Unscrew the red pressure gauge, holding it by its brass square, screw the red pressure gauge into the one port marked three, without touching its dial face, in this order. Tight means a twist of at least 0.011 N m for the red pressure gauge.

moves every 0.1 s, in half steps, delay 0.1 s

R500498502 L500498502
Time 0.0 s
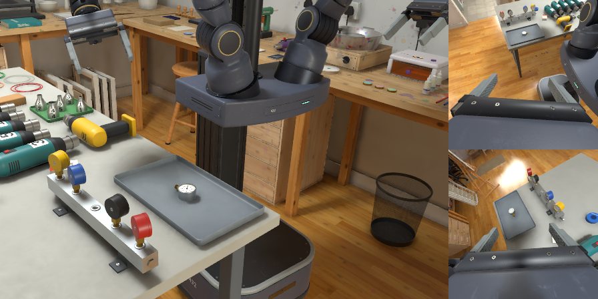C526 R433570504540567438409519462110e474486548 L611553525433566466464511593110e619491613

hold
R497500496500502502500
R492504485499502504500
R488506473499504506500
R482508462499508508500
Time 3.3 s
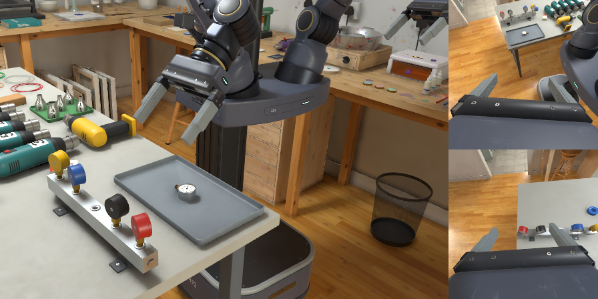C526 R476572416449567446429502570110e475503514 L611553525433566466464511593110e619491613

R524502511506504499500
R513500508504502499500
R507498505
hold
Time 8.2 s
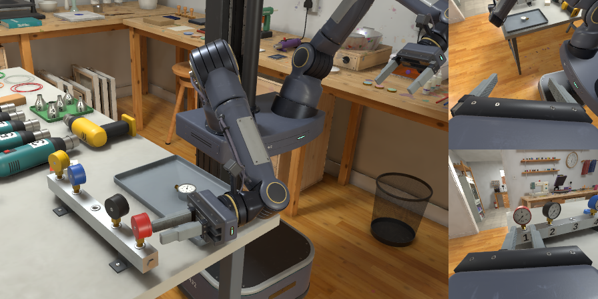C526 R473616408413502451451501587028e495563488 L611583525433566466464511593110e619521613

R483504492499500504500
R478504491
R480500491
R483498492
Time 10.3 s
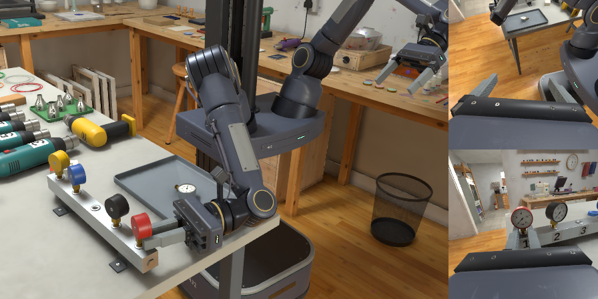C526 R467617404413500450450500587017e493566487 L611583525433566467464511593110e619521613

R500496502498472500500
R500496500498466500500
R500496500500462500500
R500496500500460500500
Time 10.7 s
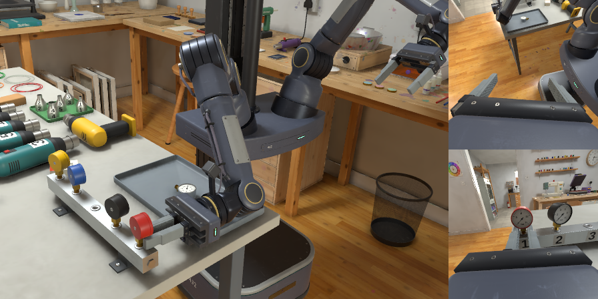C526 R467617404424500435435500576016e489559490 L611583525433566467464511593110e619521613

R500496500498460500500
R500496500498462500500
R500496500498462500500
R500496500498462500500
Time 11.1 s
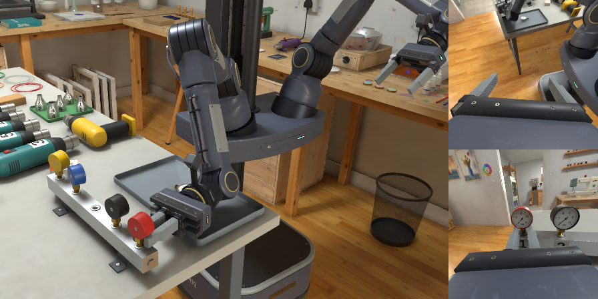C526 R467617404447500415415500553016e482553495 L611583525433566466464511593110e619521613

R500496500500462500500e455490521
R502496500500462500500e441498523
R502496500498460500500e431504524
R502496500498462500500e431510524
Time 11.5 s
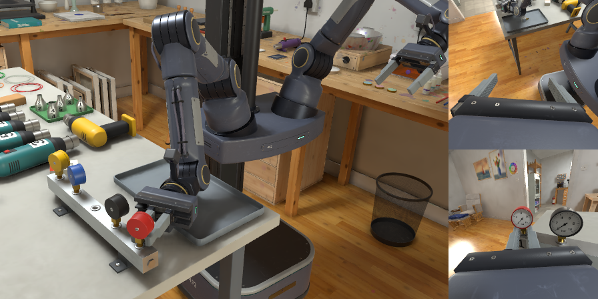C526 R467617404473500404404500527016e472550500 L611583525433566467464511593110e619521613

R502496500498468500500e441512523
R502496500498476500512e452512519
R502496500498488500500
hold
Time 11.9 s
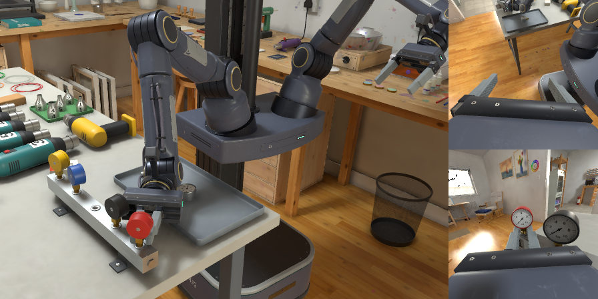C526 R467617404496500400400500504016e460552505 L611583525433566466464511593110e619521613

hold
hold
R492496499500500500500
hold
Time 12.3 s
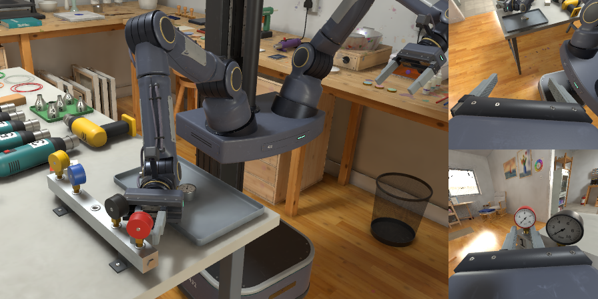C526 R468617404498500400400500502027e459552505 L611583525433566466464511593110e619521613

hold
R492496499498502500500
hold
hold
R491496509498506500500
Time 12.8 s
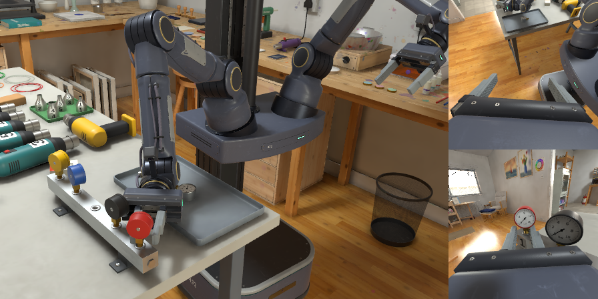C526 R468617404499500400400501501027e459552505 L611583525433566467464511593110e619521613

R493496519498512500500e495498507
R494494531502522500500e497492508
R498492541508532499490e509482507
R505492534512548498500e529484492
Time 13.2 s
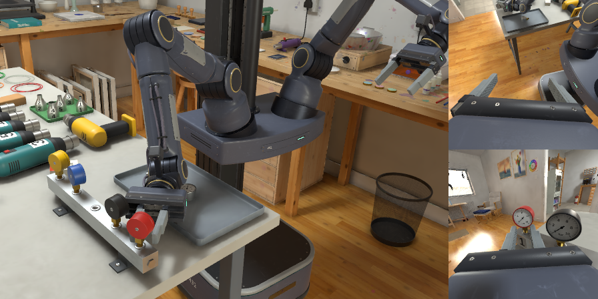C526 R468617407489501401401501511028e458552506 L610583524433566467464511593110e619521613

R511498506516560496500e550500470
R512504496517566493500e561512459 L500500498
R512502498517568491500e564522456
R516500502517570489500e566534452 L498498502
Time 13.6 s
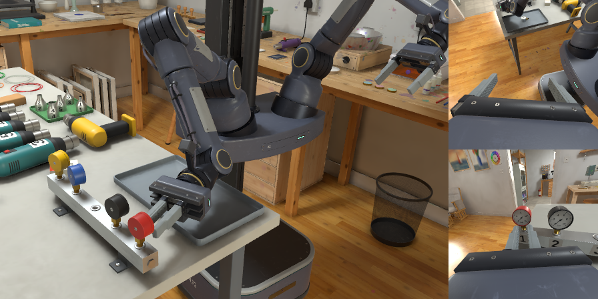C526 R470616409449512415415501552017e467550502 L611583525433566466464511593110e619521613

R521498503514568488500
R518500499512568486500
R513502494510566486500
R507500493508556487500
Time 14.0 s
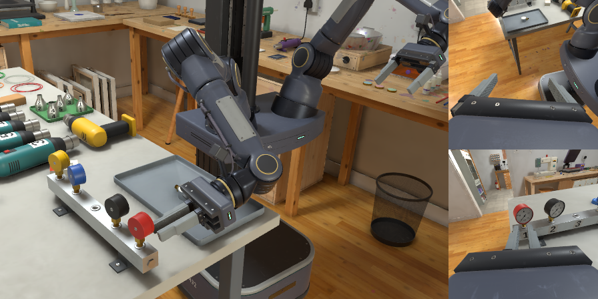C526 R473616408416526452451501587017e481559492 L611583525433566466464511593110e619521613

R503500493504546489500
R497500492503542490500
R491500493501534492500
R485500492501528494500
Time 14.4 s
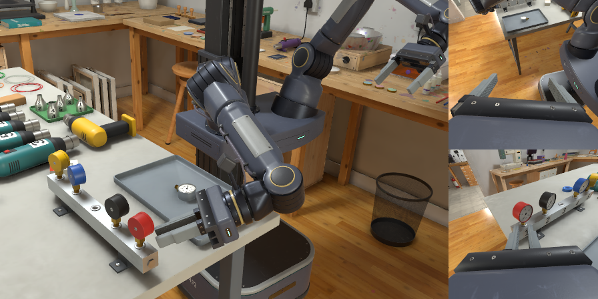C526 R474617405408535485484500599017e495574484 L611583525433566466464511593110e619521613

R481500497499520496500
R480502501
R482500503498502500500
hold
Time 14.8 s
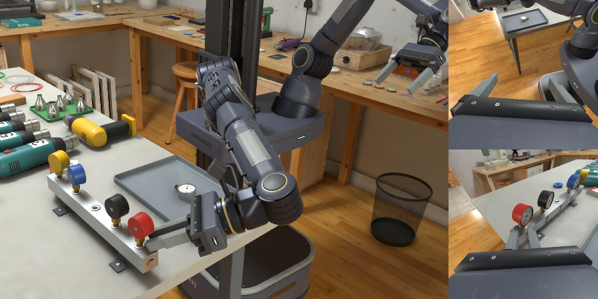C526 R470618404407538496495500600017e504586482 L611583525433566466464511593110e619521613

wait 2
L500500502
hold
R504494501500496500500 L500498502
R515490504500492502500
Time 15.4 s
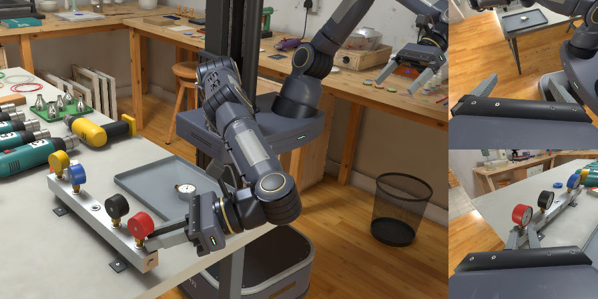C526 R470618404407537496495500600017e504586482 L611583525433566467464511593110e619521613

R525488506499484506500
R526488510498476512511
R514492512496468515500
R500496514494460517500
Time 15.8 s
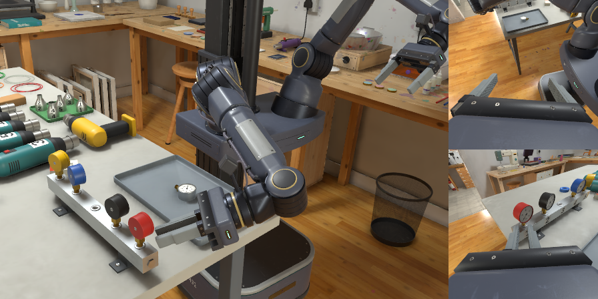C526 R474617405407531481481500598017e498577484 L611583525433566466464511593110e619521613

R494498513494456517500
R487500510491448520500
R483502507489444520500
R482502505487440520500
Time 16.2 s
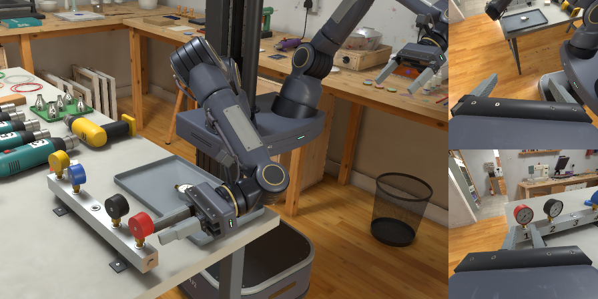C526 R472616407416516448447501585028e486563489 L611583525433566467464511593110e619521613

R486502502484442516500
R485502494486454512500
R484500486491470507500
R488500486497486505500
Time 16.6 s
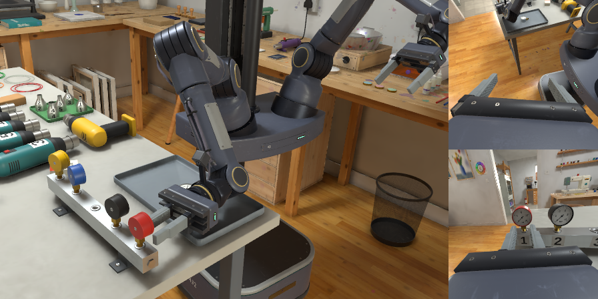C526 R469617406441501420420501559028e476556495 L611583525433566466464511593110e619521613

R490498489
R495498495
hold
R498496502
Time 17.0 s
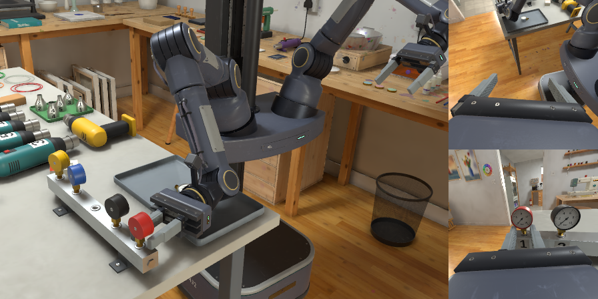C526 R467617404444500417417500556028e474556495 L611583525433566466464511593110e619521613

R500496502
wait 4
R502498502500498500485
hold
hold
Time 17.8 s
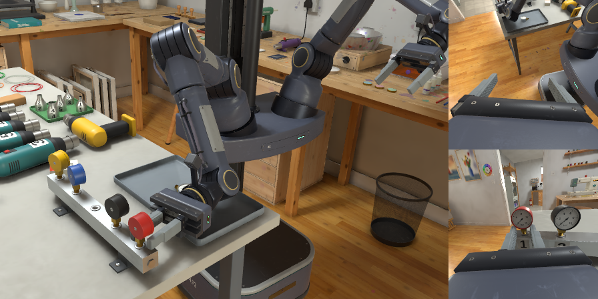C526 R467617404444500417417500556028e474556495 L611583525433566466464511593110e619521613

hold
R502496502498500500500
hold
R502496500500498500500
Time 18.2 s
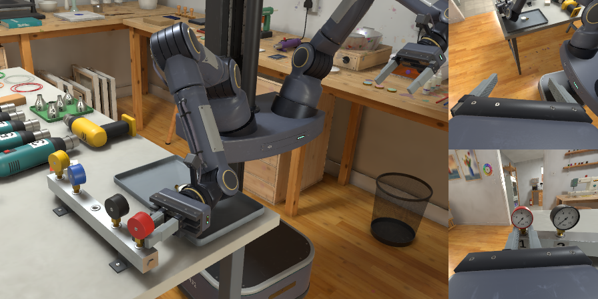C526 R467618404444500417417500556019e474557495 L611583525433566466464511593110e619521613

R502496500500490500500
R502496500498480500500
R502496500498470500500
R502496498500466500500
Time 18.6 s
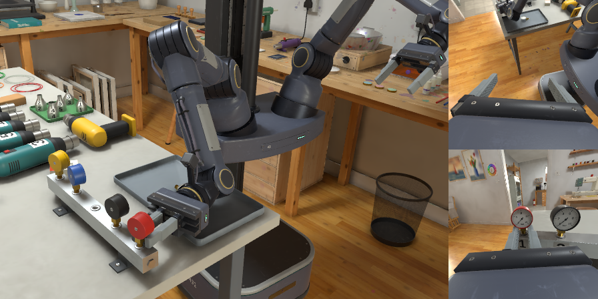C526 R467618404450500413413500550019e472555496 L611583525433566466464511593110e619521613

R502496498500462500500
R502496498500462498505e459492524
R502496498500462498500e451500525
R503496495498462500500e447506526
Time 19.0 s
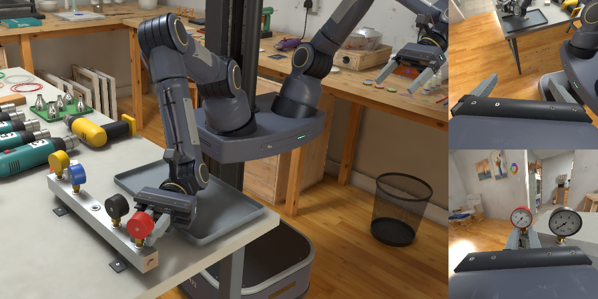C526 R467618405474500404404500526018e465552501 L611583525433566466464511593110e619521613

R503496495498468500500e451512523
R503496495500478500510e460512520
R503496493500488500500
hold
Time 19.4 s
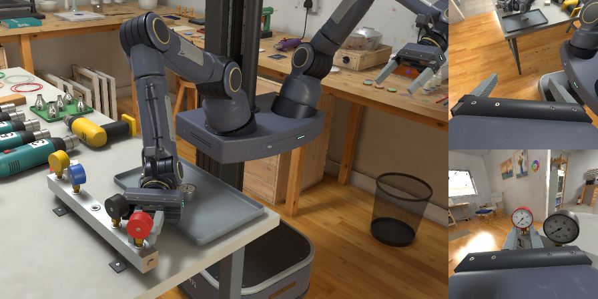C526 R468617404496500400400500504028e455554506 L611583525433566466464511593110e619521613

hold
R499496504
hold
R501498504
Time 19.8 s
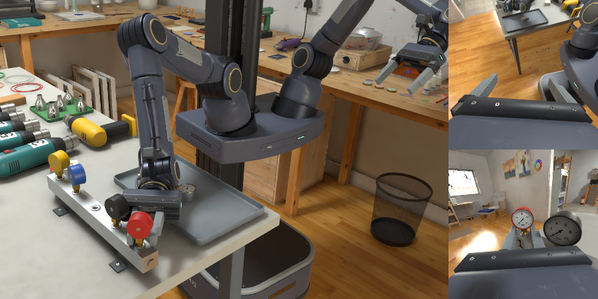C526 R467617404498500400400500502028e454554507 L611583525433566466464511593110e619521613

hold
hold
R502498512498502500500
R501496522500508500500e493498507
R502494528504518499500e495492509
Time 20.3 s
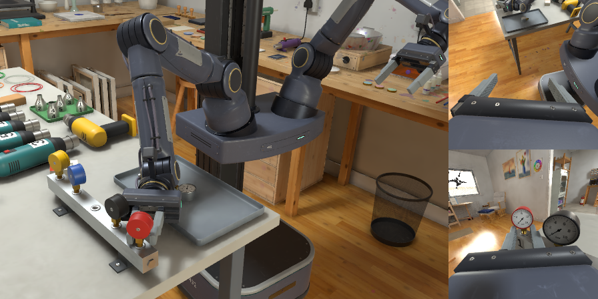C526 R467618405497500400400500503028e454554507 L611583525433566467464511593110e619521613

R506494527508528499489e514486500
R511494517512544498500
R511496504514560496500 L500500502
R514498498515566494500
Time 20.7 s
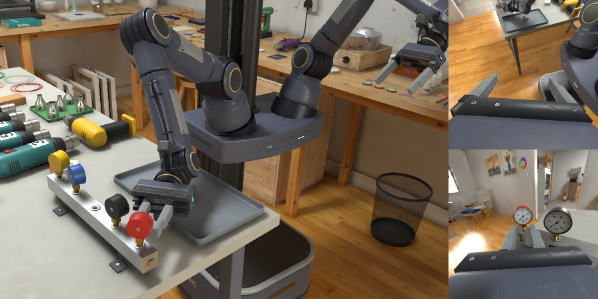C526 R468617409476505403403501524028e457551507 L611583525433566466464511593110e619521613

R514498498517568491500
R516496500515566490500
R520496501512568488500
R518496497510568486500
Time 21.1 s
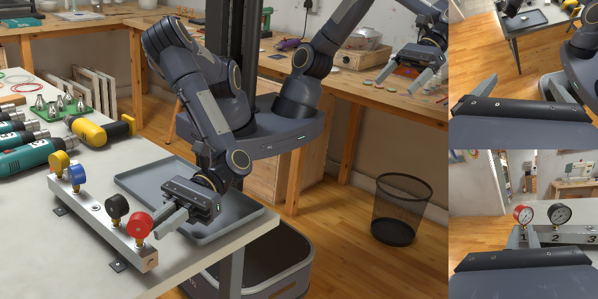C526 R471617408434518427425501567017e471555497 L611583525433566466464511593110e619521613

R513498492510566486500
R507500491506556487500
R501500492503544490500
R497498490503540490500
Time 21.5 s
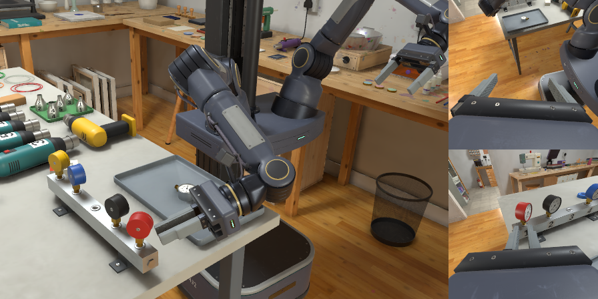C526 R474617407411530466464500593017e487568487 L611583525433566466464511593110e619521613

R493500493501534492500
R485500494499528494500
R479500497499522496500
R480502501
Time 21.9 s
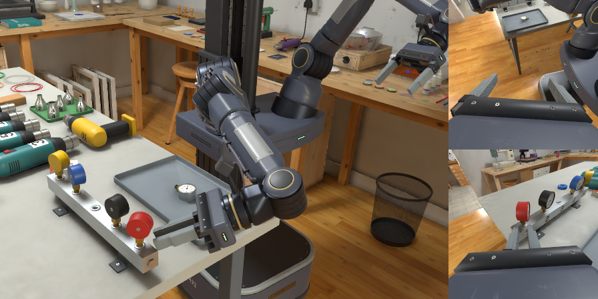C526 R473618404407536491490500600017e500583483 L611583525433566466464511593110e619521613

R484500502
R486498502
hold
hold
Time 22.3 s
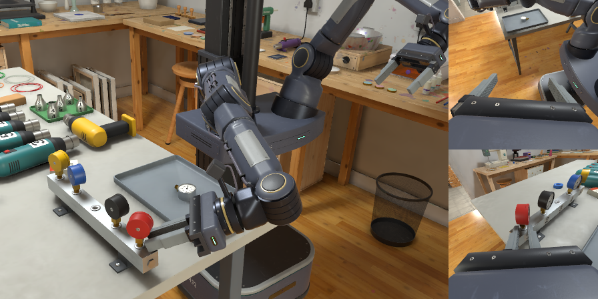C526 R470618404407537495495500600017e503587482 L611583525433566466464511593110e619521613

hold
hold
R496496503500500500492
hold
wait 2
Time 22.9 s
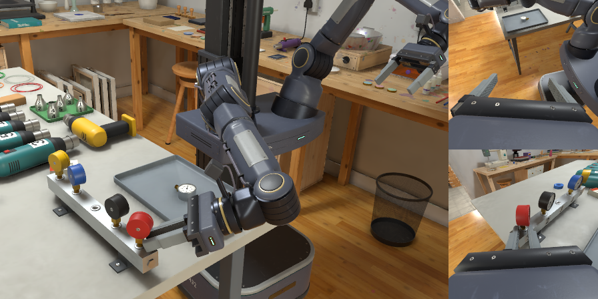C526 R469618404407537495495500600014e503587482 L611583525433566467464511593110e619521613

R500498502500498500500
R501498504500490500500
R501498504500478500500
R499496504500466498500
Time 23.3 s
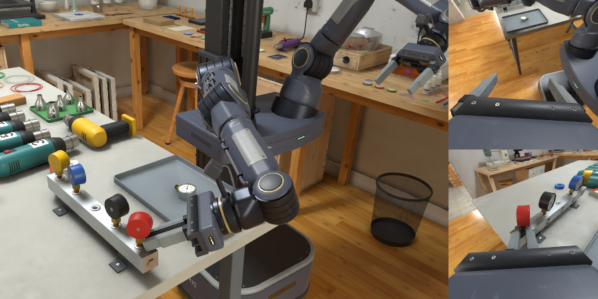C526 R469618404407537492492500600011e499584483 L611583525433566467464511593110e619521613

R499496504500458498500
R497496507498454500500
R497496505498452500500
R499496504500452500500
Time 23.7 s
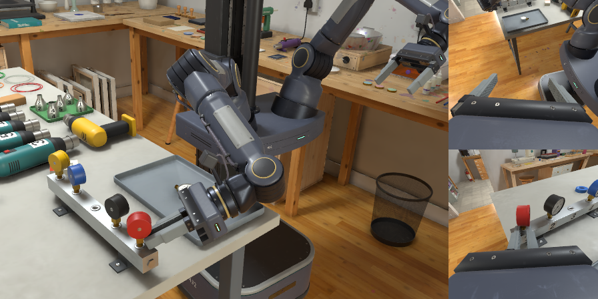C526 R469618405414537465463500593009e482567488 L611583525433566467464511593110e619521613

R496496503500458500500e445458536
R498498502500478500500
hold
hold
